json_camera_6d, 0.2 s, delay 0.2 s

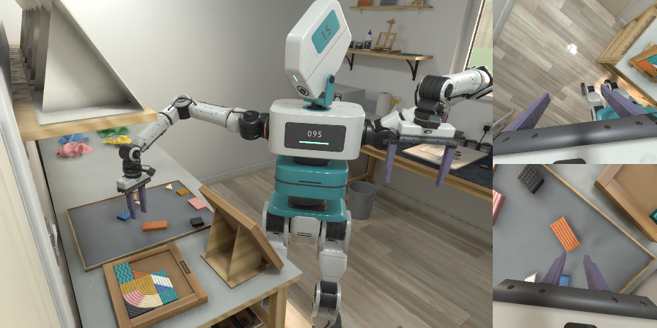R -429 194 1320, -1 91 41, -47 35 -81, 44. L 472 46 938, -1 91 41, -98 -9 17, 128. Base. Camera 804, 1 -91 -41
{"right": {"position": [-0.429, 0.194, 1.320], "rotation": [0.881, 0.202, -0.428, -0.473, 0.353, -0.807], "gripper": 0.044}, "left": {"position": [0.472, 0.046, 0.938], "rotation": [-0.195, 0.400, -0.895, -0.981, -0.087, 0.174], "gripper": 0.128}, "base": [0.000, 0.000, 0.000]}

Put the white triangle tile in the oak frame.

{"right": {"position": [-0.458, 0.160, 1.423], "rotation": [0.834, 0.229, -0.502, -0.551, 0.339, -0.762], "gripper": 0.044}, "left": {"position": [0.472, 0.046, 0.938], "rotation": [-0.194, 0.400, -0.896, -0.981, -0.086, 0.174], "gripper": 0.128}, "base": [0.000, 0.000, 0.000]}
